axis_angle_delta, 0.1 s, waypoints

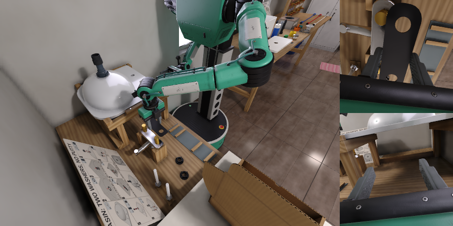R 278 -133 149, 99 9 12, 9 -100 -1, 76. L 633 223 186, -1 0 -100, -100 -1 1, 47. Base. Camera 879 667 751, -43 -56 -70, -76 65 -5

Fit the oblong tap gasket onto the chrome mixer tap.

right position: 0.0 0.0 0.0; rotation: 0.97 -0.16 0.16 0.1
left position: 3.0 0.4 -0.7; rotation: -0.50 -0.51 0.70 0.8; gripper: 4.3
base: 0.0 0.0 0.0
